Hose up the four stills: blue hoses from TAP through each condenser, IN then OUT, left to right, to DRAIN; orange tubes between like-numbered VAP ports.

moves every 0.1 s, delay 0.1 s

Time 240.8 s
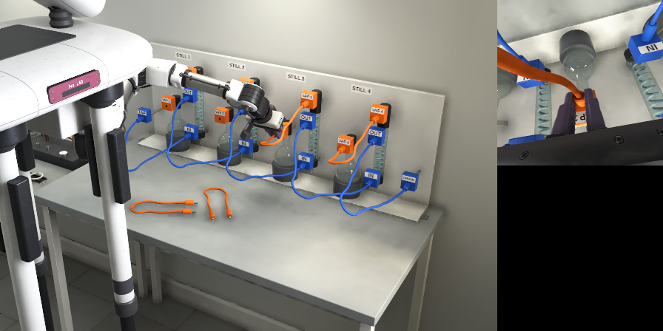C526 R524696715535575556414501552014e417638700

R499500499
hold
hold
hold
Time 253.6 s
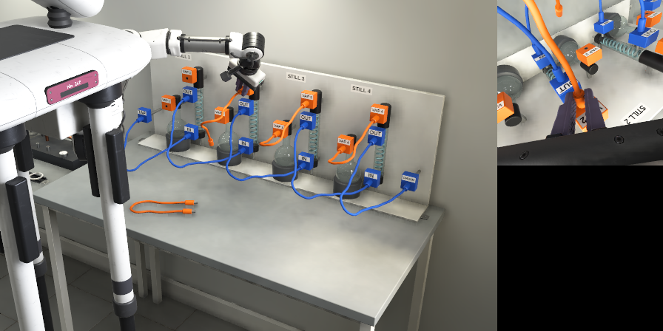C526 R496666731486581557424455546014e415622695

R506500511505501502500
hold
hold
hold
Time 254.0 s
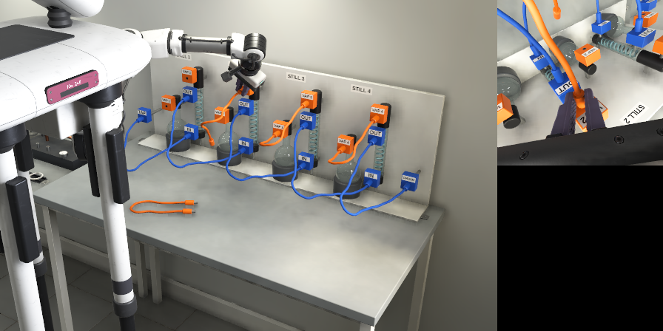C526 R496666731483579559425451545014e416621694

R503500505
R500500500
R499500499
hold
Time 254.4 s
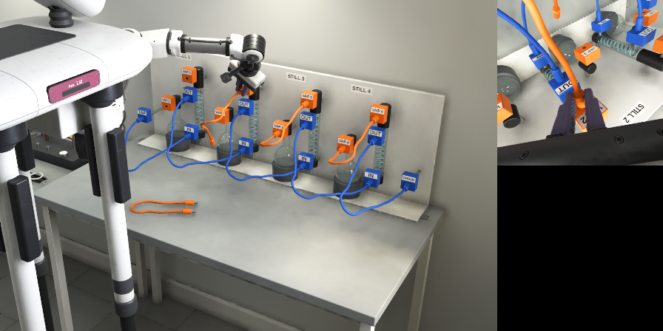C526 R496666731485578560425451545014e415621694

hold
hold
hold
hold
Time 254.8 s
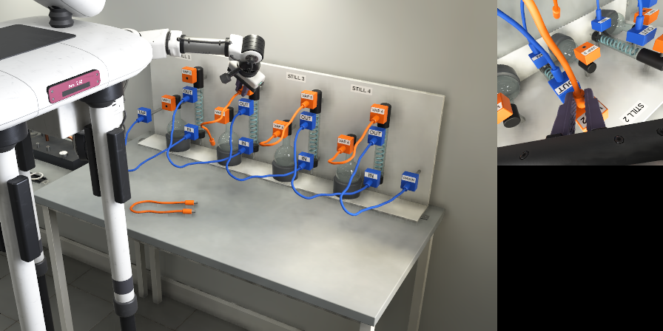C526 R496666731485578561425451545014e415621695

hold
R499500499500500500518
hold
hold
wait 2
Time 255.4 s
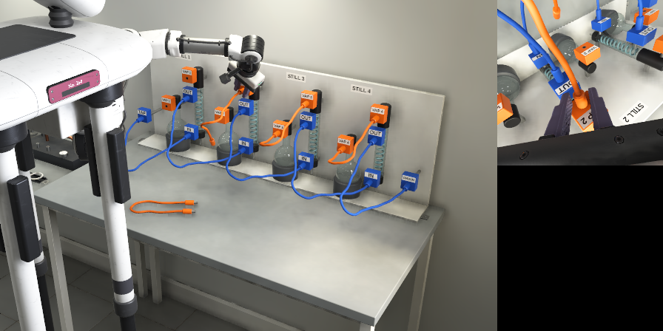C526 R496666731485578561425451545032e414621694

hold
R500495495
R500487486499500500500
R494484475497498500500e496489495
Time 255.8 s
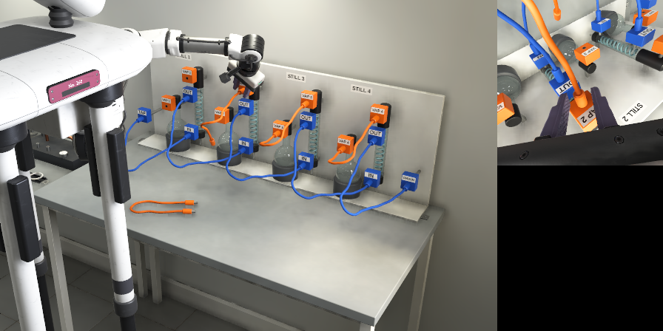C526 R496665729485578561425451545032e414620694

R482489465494495499500e488490496
R471497460490492497500e477496499
R462505459487490496500e469504502
R458511460486488496500e464509503
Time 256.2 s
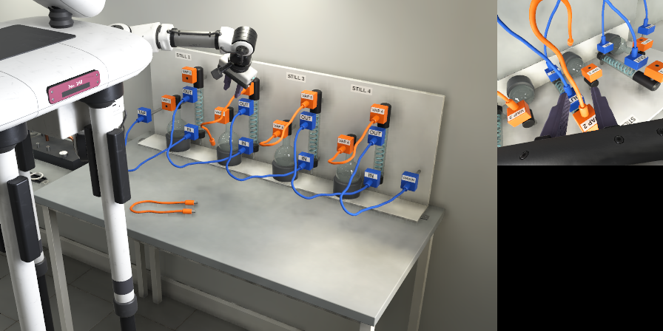C526 R487661714484585551420458544032e409617693

R457513461486488495500e461511501
R458513462486488494500e458514500
R458513463486488494500e456514497
R462513469486488493500e454505490
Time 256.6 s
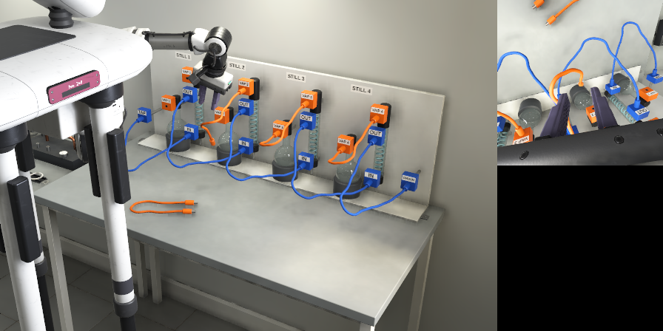C526 R469666697484594530410474536032e392621693

R468514480486488492500e455507488
R476514495486488492500e461517492
R484515510486488491500
R493514524487488491500
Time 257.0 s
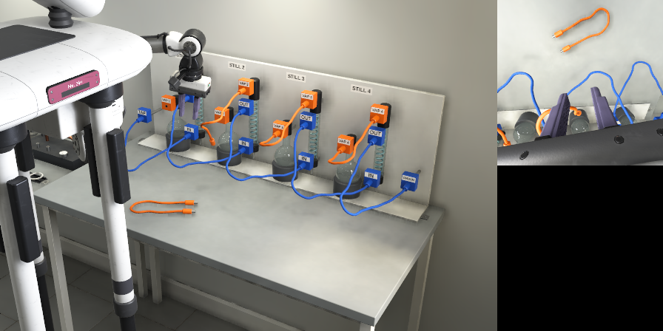C526 R457672691493599509403491523032e374626689

R501514537489488490500
R507514546490489490500
R510514550491490490500e505523507
R512514551492490490500e507521507
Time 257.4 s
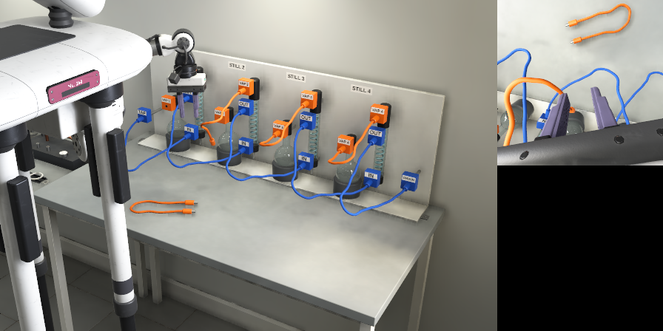C526 R457678708508599491401509506032e368639690

R512515550492489490500e510523508
R514521542492489489500e511526508
R517530530492489488500e505530504
R517533516494490489500
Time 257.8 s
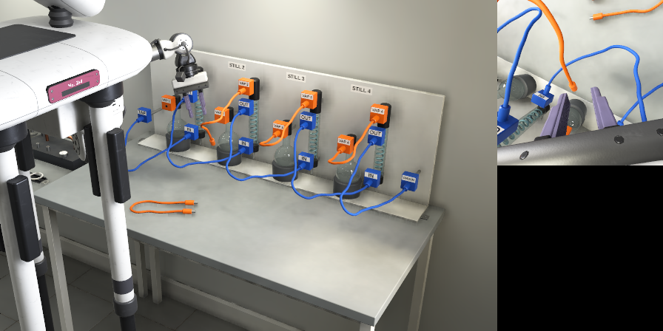C526 R462686728526595481404524488032e372649694

R515531504496492491500e498538498
R510521498498494494500
R505510498
R501502499500500499500
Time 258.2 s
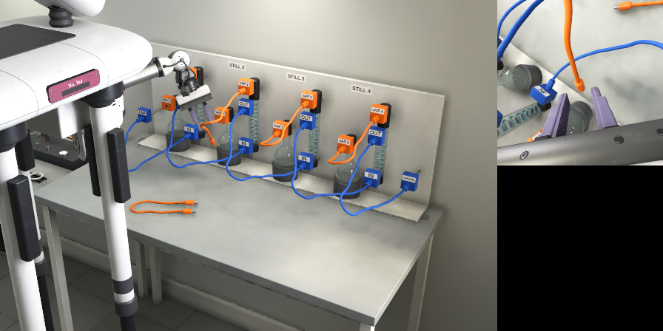C526 R468697730539590479409534476032e372663693

hold
hold
R504508498501501501500
R508516497502502502500
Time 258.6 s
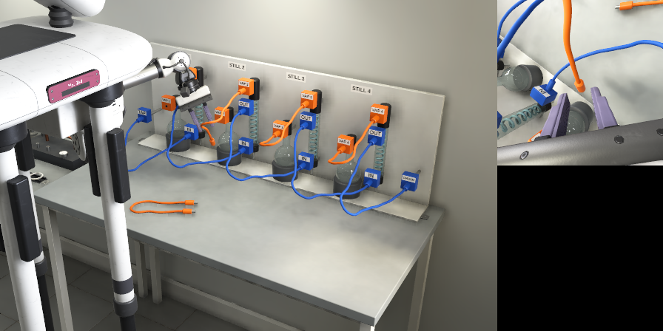C526 R468698730539590480409534477032e371664693

R509521496502502502500
R508520496501502502500
R506517497501501501500
R505512498
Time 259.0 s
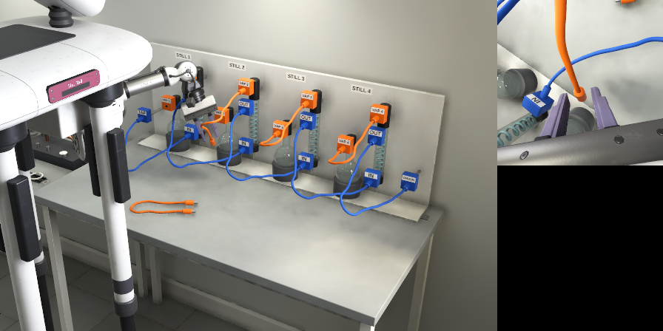C526 R472706728535591480407532480032e374667694

hold
R501501499
R500500500500500500468
R500500500
hold
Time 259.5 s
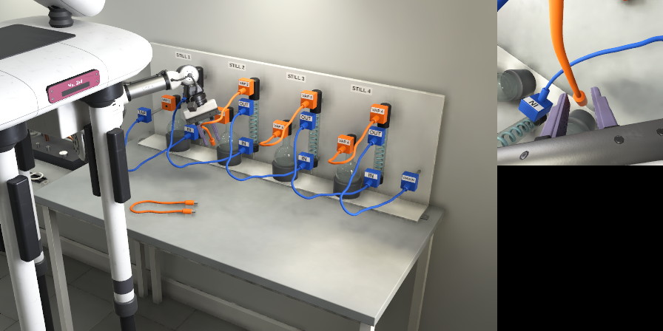C526 R472709728536591481407532480032e375669694

hold
hold
hold
hold
